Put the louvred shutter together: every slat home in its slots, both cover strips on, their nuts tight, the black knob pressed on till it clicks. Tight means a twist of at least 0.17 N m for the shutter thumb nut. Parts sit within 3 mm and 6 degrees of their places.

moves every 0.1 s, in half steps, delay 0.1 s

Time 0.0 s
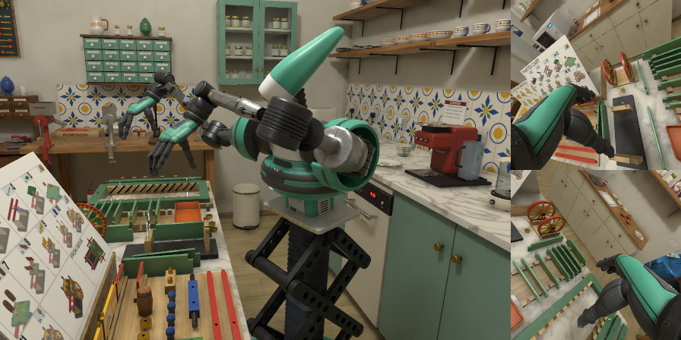C515 R392552574500600500417500444096t515488623i521606624m504606625r487607622l472604602e454560634 L439561493500600499583500556096t515512623i521394624m504394625r487393622l472396602e510522437

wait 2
Ri501500500r500489501l500498501
Ri502500500m501500500r500458494l502476507
Rm502500500r502436467l506446496
Rm502500500r503448447l507438468
Ri501500500r502475456l504461454
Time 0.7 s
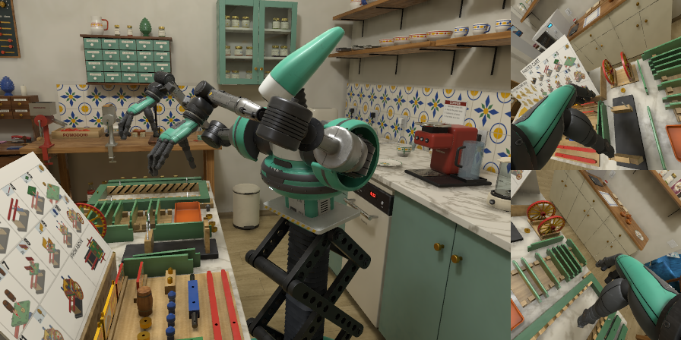C515 R392552574500600500417500444096t515488623i523605624m505606625r488564614l474578609e454560634 L439561493500600499583500556096t515512623i521394624m504394625r487393622l472396602e510522437

Rl502488462
hold
Ri500498501r500501495l501501494
Rt500506501i500491501m500494500 L512498488500498500500
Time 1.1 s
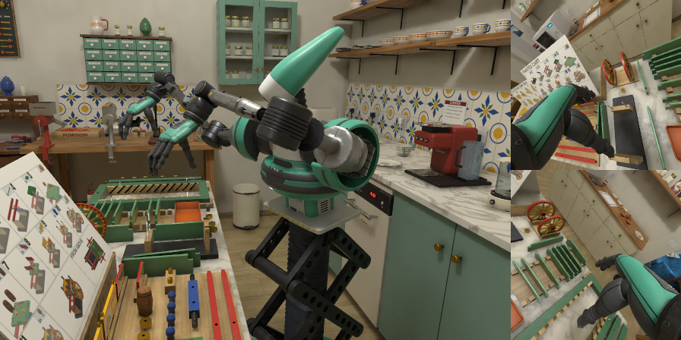C515 R392552574500600500417500444096t515488623i524605624m506606625r490539571l479539562e454560634 L439561493500600499583500556096t515512623i521394624m504394625r487393622l472396602e510522437

Rt500511501i500486501m500488500l500500499 L528498470500494500500
Rt500511501i500488500m500488500 L548496448500488500500
Rt500513500i500490499m500488500 L563496431500484500500
Rt500513500i500489500m500488500 L572496420500482500500e574502444
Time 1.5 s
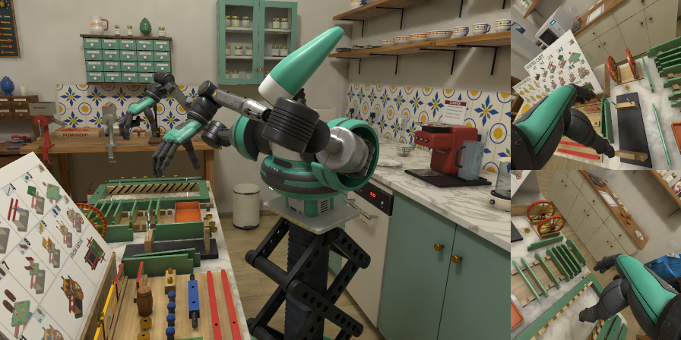C515 R392552574500600500417500444082t515498624i524592626m506596625r490540567l479539560e454560634 L444561488500600499581501559096t515512623i521394624m504394625r487393622l472396602e514523433

Rt500513500i500488500m500488500 L576496418501482498500
Rt500513500i500487500m500488500 L577494416501482498500
Rt500511500i500488500m500488500 L576494418501482498500e598496459
Rt500510500i500488500m500488500 L577496416498482499500e605494466
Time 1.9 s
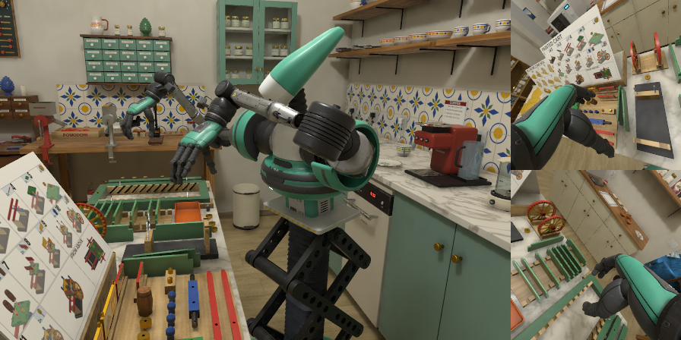C515 R392552574500600500417500444052t515513624i524578625m506582625r490540566l479539560e454560634 L459560472499600500573501569096t515512623i521394624m504394625r487393622l472396602e530524422

Rt500509500i500488500m500488500 L577494416498480499500e605504470
Rt500509500i500495500m500488500 L579496417501480498500
Rt500510500i500495500m500495500 L579494417501482498500
Rt500503500m500495500 L579496420499482497500
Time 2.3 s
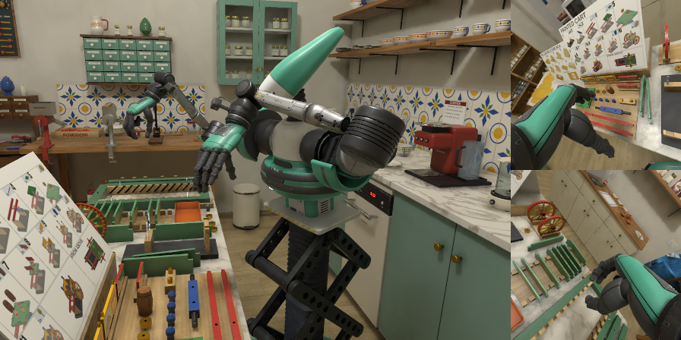C515 R392552574500600500417500444026t515524624i524564625m506567626r490540566l479539560e453560634 L474559455499600500563501578096t515512623i521394624m504394625r487393622l472396602e551526415

Rt500504500 L581494421498482499500
Rt500503499i500498499m500497499 L582494423498480499500
Rt501512496i499494498m500494497r500500497l500500498 L585494425500480500500
Rt500502500i500499500m500499500r500500499l501500500 L586496428501482498500
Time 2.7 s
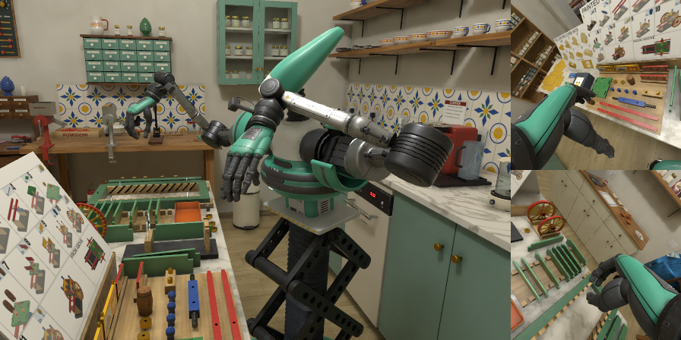C515 R392552574500600500417500444017t515530624i524562625m506562625r490540566l479539560e453560634 L490558439499600500553501585096t515512623i521394624m504394625r487393622l472396602e572534414

Rt500506498i500497499m500497499r500500498l500500499 L588496429500482500500
Rt501509498i499496499m500496499r500500497l500500498 L589496430498482499500
Rt500497501i500503501m500502501r500500501l500500501 L593494432498480499500
L593496435499480497500
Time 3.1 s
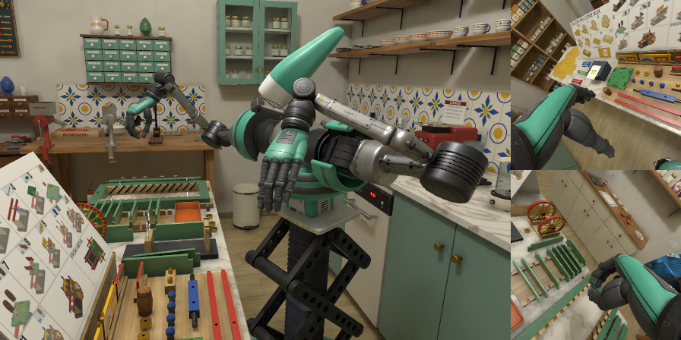C515 R392552574500600500417500444004t516538622i523558624m506558624r490540564l478539558e453560634 L508557425499600500541500591096t515512623i521394624m504394625r487393622l472396602e592543419

Rr500500502 L594496438501482498500
Rr500500501 L595496441500482500500
Rm500501500 L596496442498482499500e557542556
L596496442498480499500e551530555
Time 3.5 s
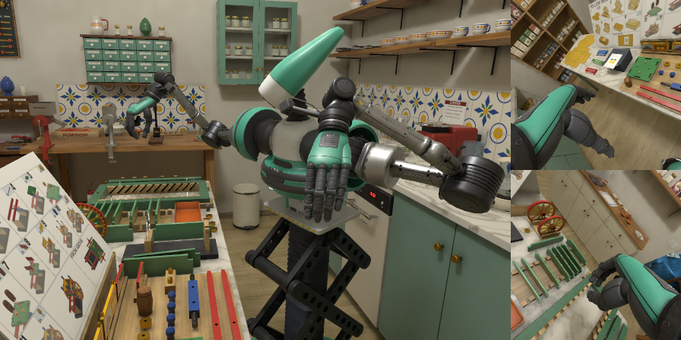C515 R392552574500600500417500444014t515533624i523562626m506561625r490540566l479539560e453560634 L524556414500600501531500595096t515512623i521394624m504394625r487393622l472396602e608552429

L596496442500480500500e554516561
Re502500501 L597494440500480500500e557494572
L598496443498482499500e555480578
L595496443499482497500e542480565
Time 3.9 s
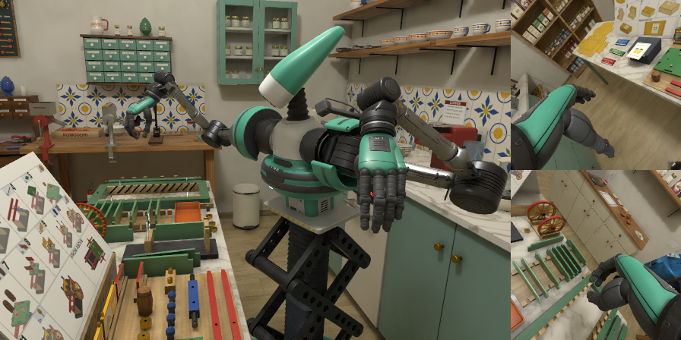C515 R392552574500600500417500444015t515532624i523562626m506562625r490540566l479539560e454560634 L546555400499600500516500599096t515512623i521394624m504394625r487393622l472396602e619555442

R500496500 L592494446498482499500e528494550
L578496454498484499500
L561498465498488499500
L537498478
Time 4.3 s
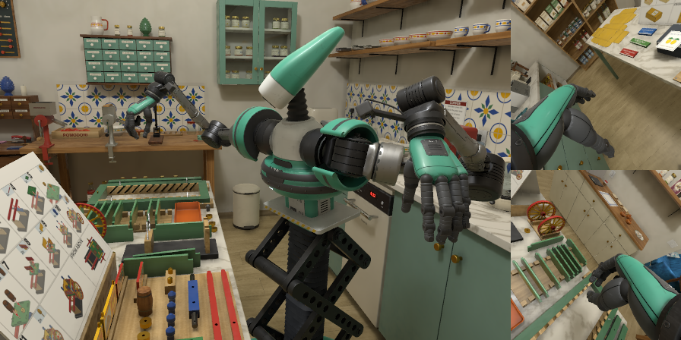C515 R392552574500600500417500444015t515532624i523562626m506562625r490540566l479539560e454560634 L564555390500600500504500600096t515512623i521394624m504394625r487393622l472396602e625553453

L515498491500496500500
hold
hold
L500500500
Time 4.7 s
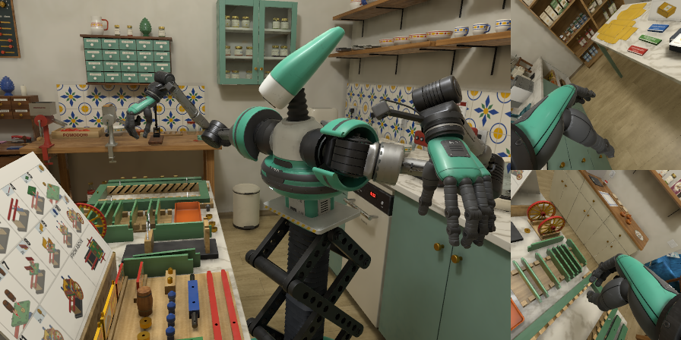C515 R392552574500600500417500444015t515532624i523562626m506562625r490540566l479539560e454560634 L569554387500600500501500600096t515512623i521394624m504394625r487393622l472396602e626553454

R500500500
R497502501
R493506500498502499500
R486512501497506498500e496510495
R479518499495510497500e492514490
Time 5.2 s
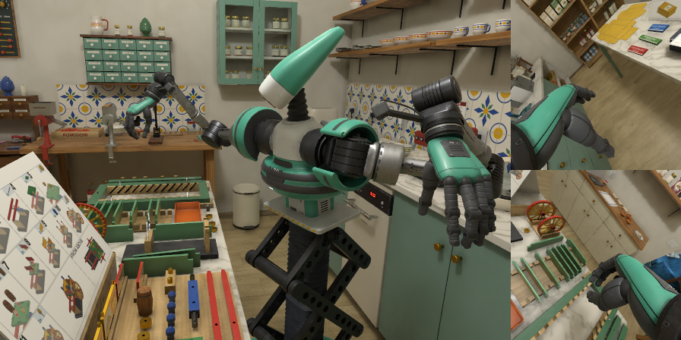C515 R392553574500600500417500444015t515532624i523562626m506562625r490540566l479539560e454560634 L569554387500600500501500600096t515512623i521394624m504394625r487393622l472396602e626553454

R472524497493512496500e494518491
R466530494493512493500e489520487
R461538490491514492500e485524482
R456544485491516492500e484524481
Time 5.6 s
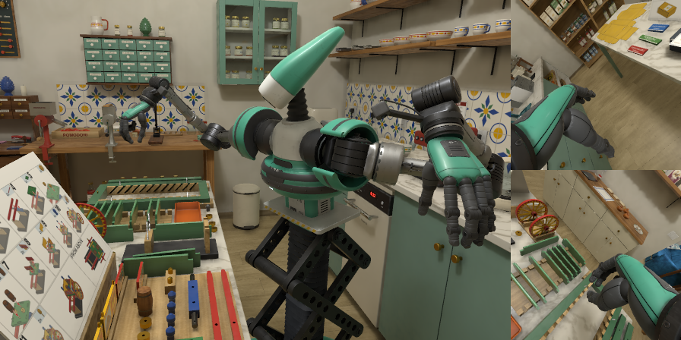C515 R387557573503600496413501450015t515532624i523562626m506562625r490540566l479539560e452563632 L568554387500600500501500600096t515512623i521394624m504394625r487393622l472396602e626553454

R452550478493516493500e481524477
R453550469494516494500e477522472
R451550461494514494500e472524464
R454552453496514495500e470522461
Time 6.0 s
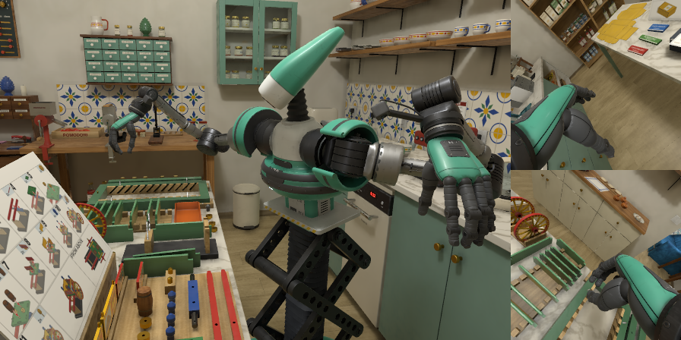C515 R378567569508599490408504460015t515532624i523562626m506562625r490540566l479539560e448568628 L568554387500600500501500600096t515512623i521394624m504394625r487393622l472396602e626553454

R454550444498512496500e468518457
R456546438501510498500
R460542436504510500500
R462534435505508503500e468500457
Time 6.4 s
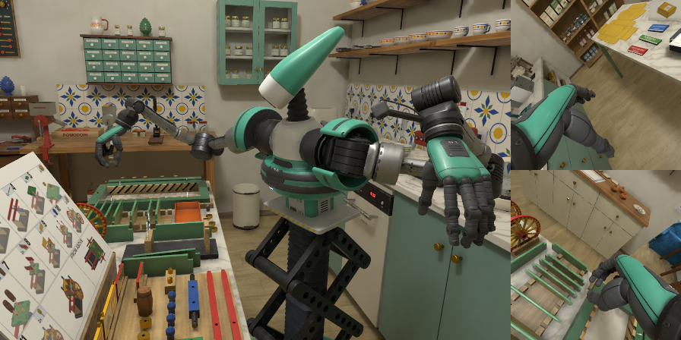C515 R369577558511599488406507468015t515532624i523562626m506562625r490540566l479539560e442571619 L568554387500600500501500600096t515512623i521394624m504394625r487393622l472396602e626553454

R466528437506506506500e470492461
R468520441507506507500e474488463
R473514444508506510500e475488464
R476510450508504510500e479486469
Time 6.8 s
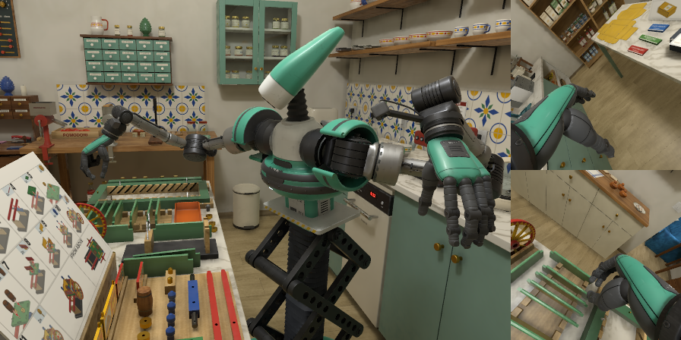C515 R361583546509599492404506472015t515532624i523562626m506562625r490540566l479539560e435570610 L568554387500600500501500600096t515512623i521394624m504394625r487393622l472396602e626553454

R480508460508502510500e483486473
R482502468506502509500e486486477
R487500476505502508500e491490485
R492498483504502505500e493492489
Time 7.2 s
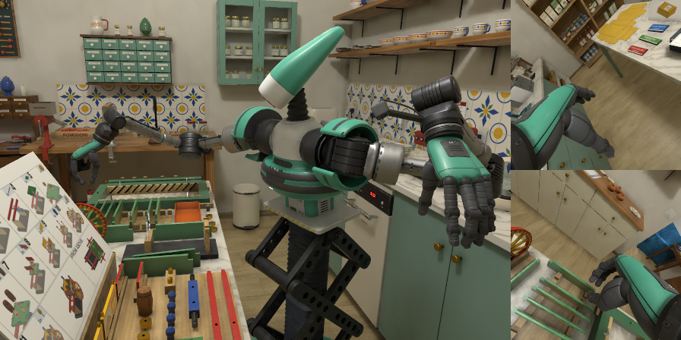C515 R357585538503600498403503474015t515532624i523562626m506562625r490540566l479539560e432567604 L568554387500600500501500600096t515512623i521394624m504394625r487393622l472396602e626553454

R495498492502502504500
hold
R500500500
hold
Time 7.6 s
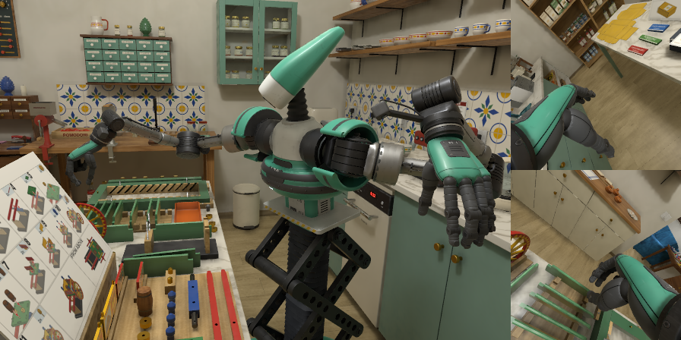C515 R355585535500600500403500476015t515532624i523562626m506562625r490540566l479539560e431566603 L568554387500600500501500600096t515512623i521394624m504394625r487393622l472396602e626553454

hold
R494518491
R484540483500504500500
R476564474500506500500
R473570472500508500500
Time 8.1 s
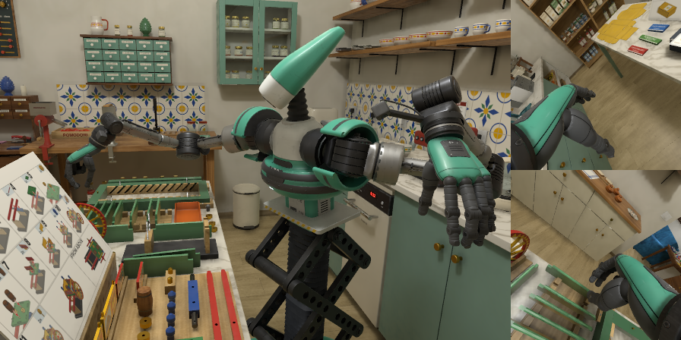C515 R355587535500600500403500476015t515532624i523562626m506562625r490540566l479539560e430568601 L569554387500600500501500600096t515512623i521394624m504394625r487393622l472396602e626553454

R476564474500506500500
R482546480
R492524490499502502500
hold
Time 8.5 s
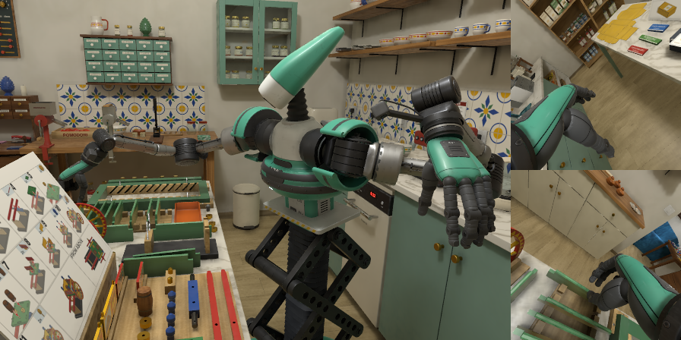C515 R349601529501600500402501480015t515532624i523562626m506562625r490540566l479539560e429572595 L568554387500600500501500600096t515512623i521394624m504394625r487393622l472396602e626553454

hold
hold
R500500500
R500508500
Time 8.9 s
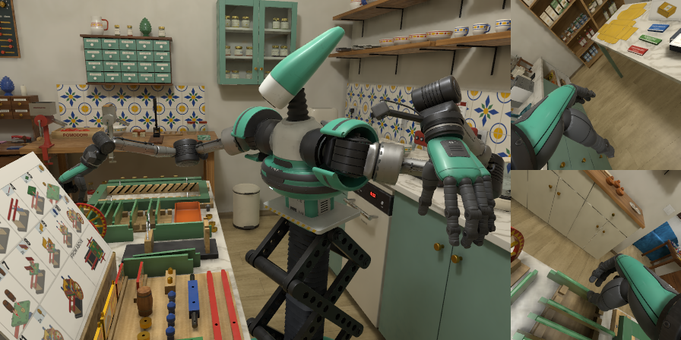C515 R349602529500600500402500481015t515532624i523562626m506562625r490540566l479539560e430572595 L569554387500600500501500600096t515512623i521394624m504394625r487393622l472396602e626553454

R499520502
R501528503
R501526503
R500520500
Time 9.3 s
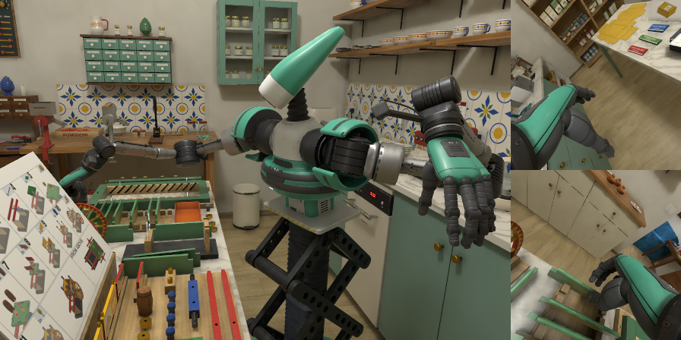C515 R349606529500600500402500481015t515532624i523562626m506562625r490540566l479539560e430573595 L568554387500600500501500600096t515512623i521394624m504394625r487393622l472396602e626553454

R500518500
R500514500t500504500i500494500m500495500
R500508500
R500502500t500504500i500494500m500495500
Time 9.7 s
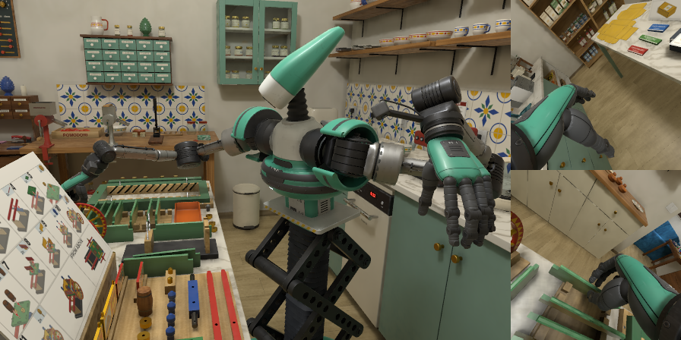C515 R349609529500600500402500481011t515534624i523560626m506560625r490540566l479539560e431575596 L568554387500600500501500600096t515512623i521394624m504394625r487393622l472396602e626553454

Rt500504500i500494500m500495500
Ri500494500m500495500
Rt500499500i500499499m500495500
R500488500t500505498i499496498m500498498
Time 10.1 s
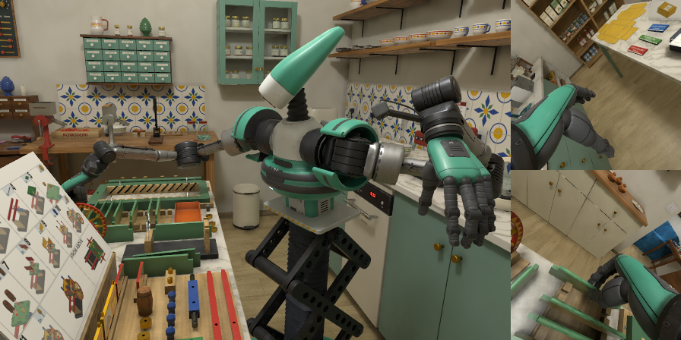C515 R349609529500600500402500481004t515535625i524554627m506555626r490540566l479539560e431575596 L569554387500600500501500600096t515512623i521394624m504394625r487393622l472396602e626553454

R500464500t501511496i499495497m500498497r500501498l500500498
R500440500t501516495i499494498m500496497r500500497l501500497
R502428501t501514496i499494498
R502442501r500500497l501501497
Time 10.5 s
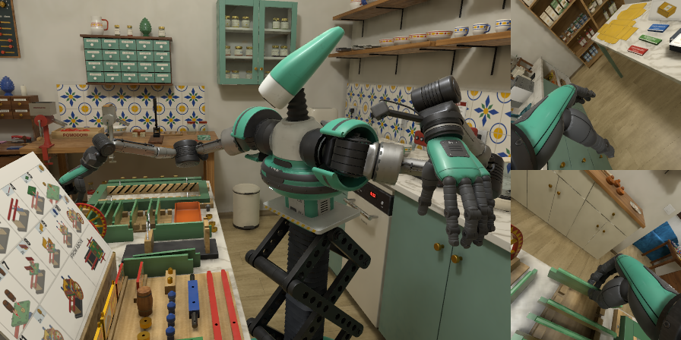C515 R349602529500600500402500481003t515537624i524554626m506555625r490540564l479539558e430573595 L568554387500600500501500600096t515512623i521394624m504394625r487393622l472396602e626553454

R500468500t501511496i498493497m499493497r500500497
Rl500500498
Rr500500497l500500498
hold
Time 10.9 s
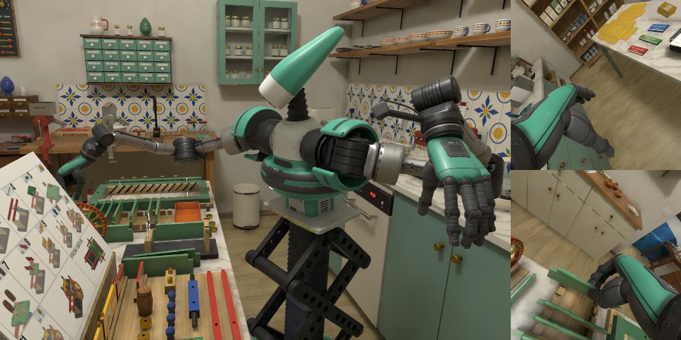C515 R349596529500600500402500481003t515537624i524554625m506555625r490540561l479540555e429571594 L568554387500600500501500600096t515512623i521394624m504394625r487393622l472396602e626553454

Rt502512496m500494497r500501497l500501498
R502490501e501492498 L502492501e505480510
R502474501e504484493 L502478501499500502500e514452520
R502456501r500501498l500501498e507474488 L503462502e518426525
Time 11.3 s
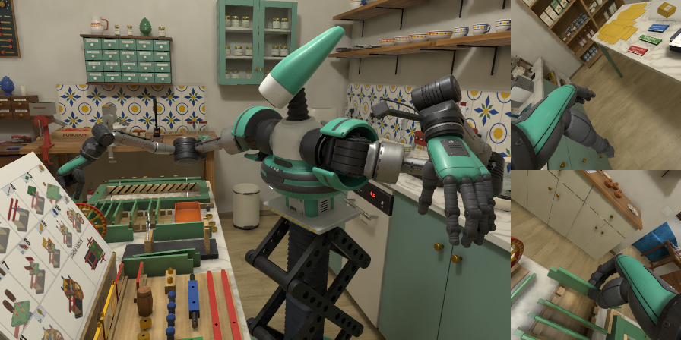C515 R349595529500600500402500481003t515537624i524554625m507555625r490541558l478541553e429571594 L568553387500600500501500600096t515512623i521394624m504394625r487393622l472396602e626552455

R502448501e509468485 L503450502e515418521
R500442500e508464484 L503444502e512418514
R500450500r499502499e508464484 L500448500e510428511
R500458500e509464489 L498454499e509436508
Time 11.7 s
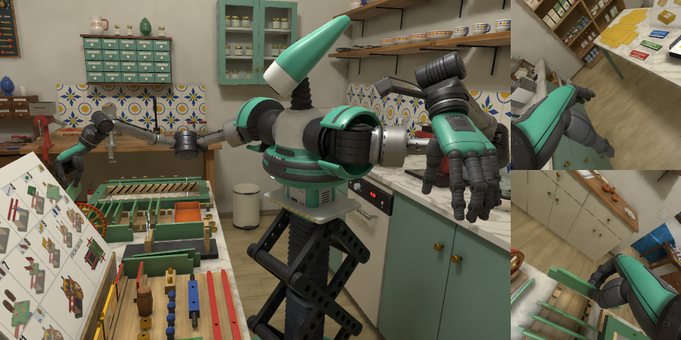C515 R349584529500600499402500481003t515537624i524554625m507555625r490541556l478542551e430564591 L569543387499600500501500600096t515512623i521394624m504394625r487393622l472396602e629537458

R500462500e510462492 L498460499e509442508
R500460500e508462491 L500460500e509442508
R500458500e509462489 L502458501e507442507
R500458500e508460491 L500458500e507440507
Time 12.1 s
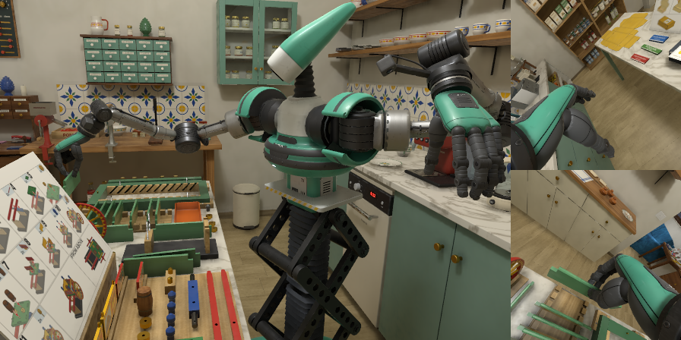C515 R349576529500600500402500481003t515537624i524554625m507555625r490543556l478542551e432557589 L569535387499600500501500600096t515512623i521394624m504394625r487393622l472396602e630524460

R498456499e508460491 L500456500e506438506
R498460499e508462491 L498458499e505440508
R500462500e508464491 L500460500e505442508
R500462500e509464489 L500460500498500499500e505440508
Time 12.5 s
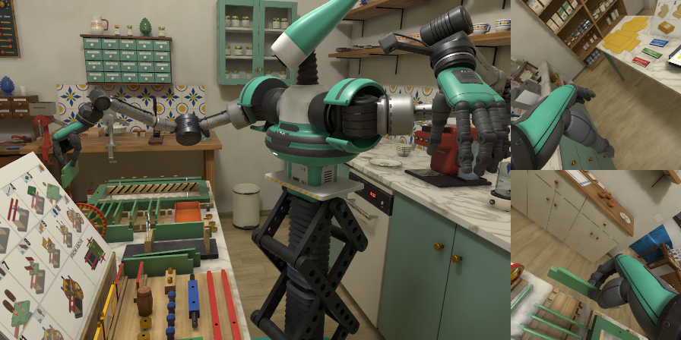C515 R349568529500600500402500481003t515537624i524554625m507555625r490543556l478542551e433549587 L569527387499600500501500600096t515512623i521394624m504394625r487393622l472396602e631512461

R500464500e509464489 L500462500e505434510
R500472500e509468489 L498470499e504434512
R500486500e509486489 L498484499e503452511
Le500478507
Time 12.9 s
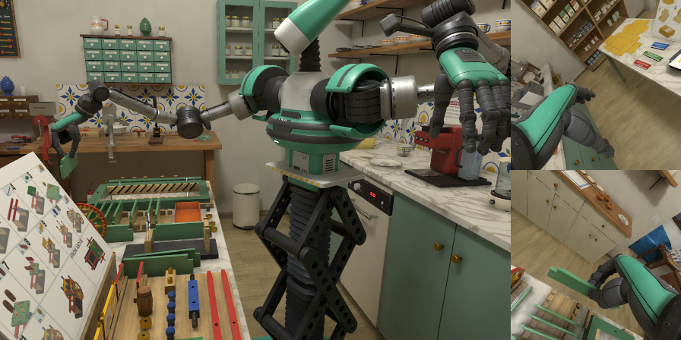C515 R349561529500600500402500481003t515537624i524554625m507555625r490543556l478542551e435542585 L568520387500600500501500600096t515512623i521394624m504394625r487393622l472396602e632500463

L500502500
hold
hold
hold
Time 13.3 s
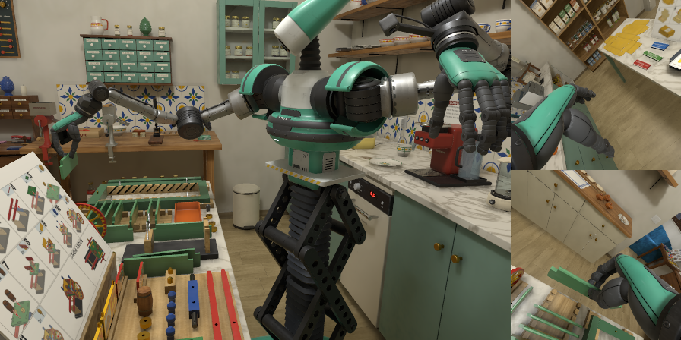C515 R349561529500600500402500481003t515537624i524554625m507555625r490543556l478542551e435542584 L568520387500600500501500600096t515512623i521394624m504394625r487393622l472396602e633497464

B500499499
R500498500 B499493496
B496484489
Rt502513496i499494499 B494474482
B492465476
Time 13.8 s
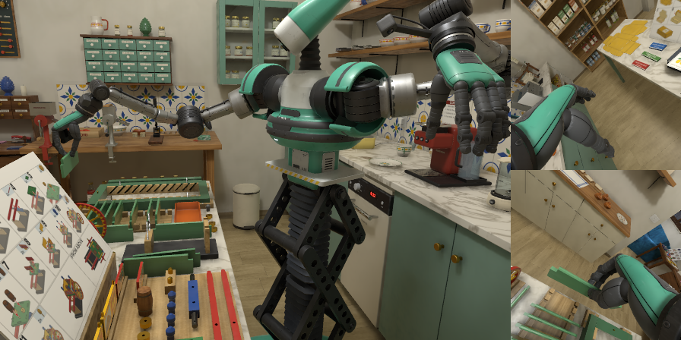C515 R348561532500600501402500482003t515537624i524554625m507555625r490543556l478542551e435542587 L566521387500600500502500600096t515512623i521394624m504394625r487393622l472396602e630497465

B491457471
B489452468
B488450466
B488450466
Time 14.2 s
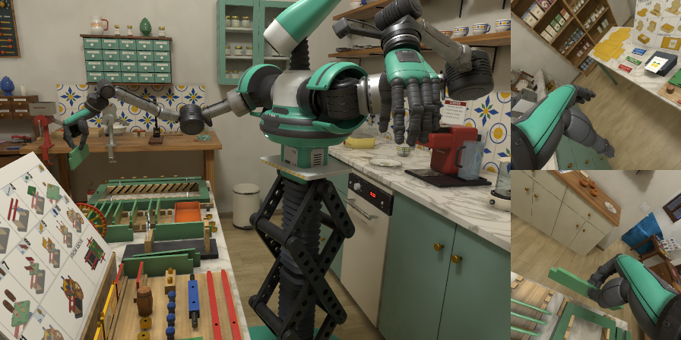C515 R342561564500600500401500490002t516537624i524554626m507555625r490543556l478542551e433542610 L548520402500600500510500600096t515512623i521394624m504394625r487393622l472396602e619497474

B489453467
B490458471
B491465476
B494473482
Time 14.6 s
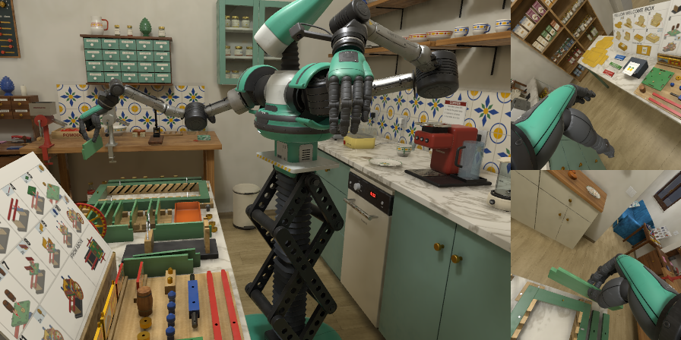C515 R339561600500600500400500499002t516537624i524554626m507555625r490543556l478542551e434542638 L529519421500600499519501598096t515512623i521394624m504394625r487393622l472396602e606497485

B497483489
hold
hold
hold
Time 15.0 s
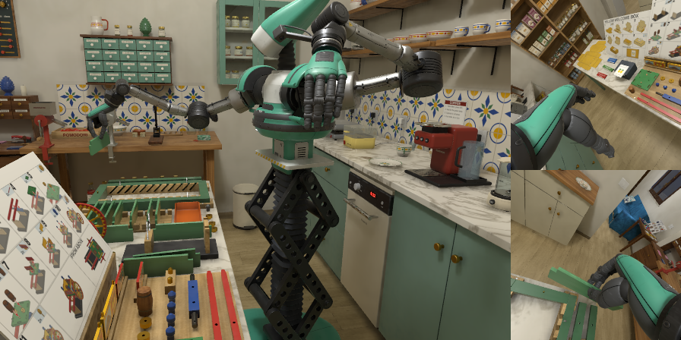C515 R338562615500600499400500502002t516537624i524554626m507555625r490543556l478542551e434542649 L522519429500600499522501598096t515512623i521394624m504394625r487393622l472396602e601497490

Rt502512496i498493497
hold
hold
hold
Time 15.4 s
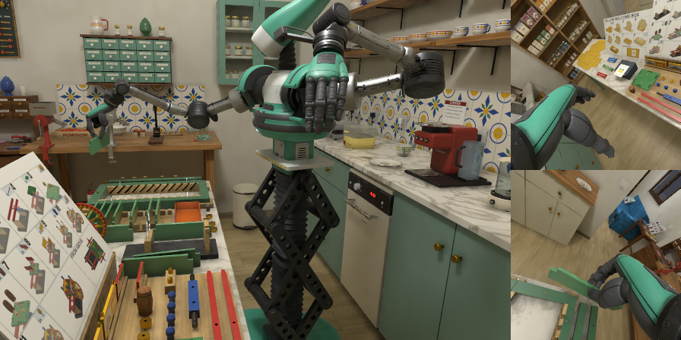C515 R338561613500600500400500502002t516537624i524554626m507555625r490543556l478542551e434542648 L523520427500600500522500598096t515512623i521394624m504394625r487393622l472396602e601497490

hold
hold
hold
R512514496499498509500
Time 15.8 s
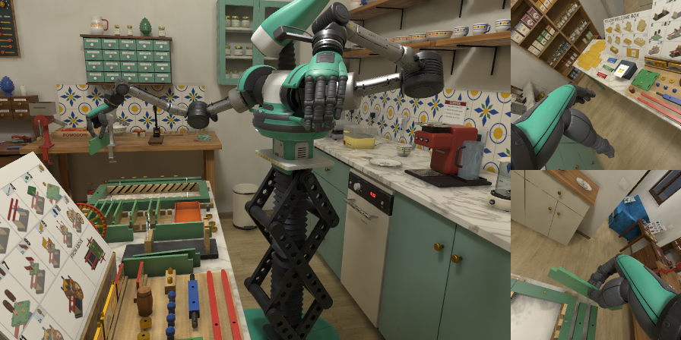C515 R338561613500600500400500502002t516537624i524554626m507555625r490543556l478542551e434542648 L522520428500600500522500598096t515512623i521394624m504394625r487393622l472396602e601497490

R524530491499494518500
R537550485499492528500
R545554480498490534500
R551562477498490538500
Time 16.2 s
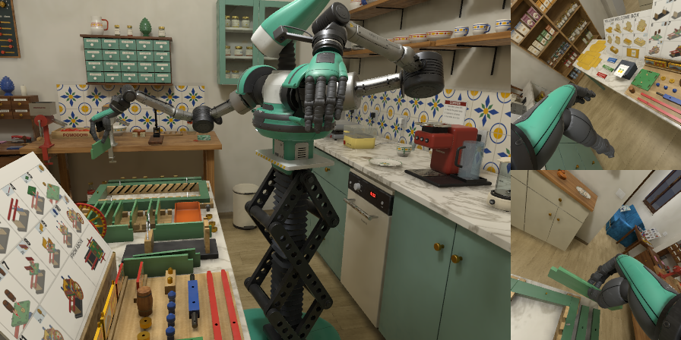C515 R342566612489599500401489499002t516537624i524554626m507555625r490543556l478542551e440548654 L522520428500600500522500598096t515512623i521394624m504394625r487393622l472396602e601497490

R551562477498488538500
R549566478498488538500
R549564478496488537500
R549566478496488537500
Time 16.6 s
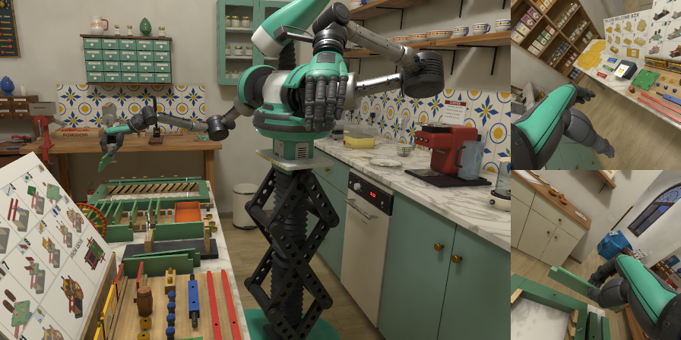C515 R350577608466594497406466492002t516537624i524554626m507555625r490543556l478542551e455559666 L523520428500600500522500598096t515512623i521394624m504394625r487393622l472396602e602497490

R549566478498490538500
R543570479498490538500
R538572483496492533500
R525566490499494521500
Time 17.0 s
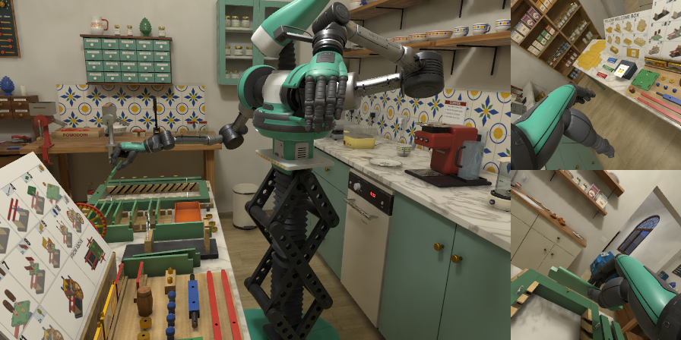C515 R359591603441580491421440486002t516537624i524554626m507555625r490543556l478542551e471570667 L522520428500600500522500598096t515512623i521394624m504394625r487393622l472396602e601497490

R510556495501498510500e538530469
R500534500e514514481
Re505506491
hold
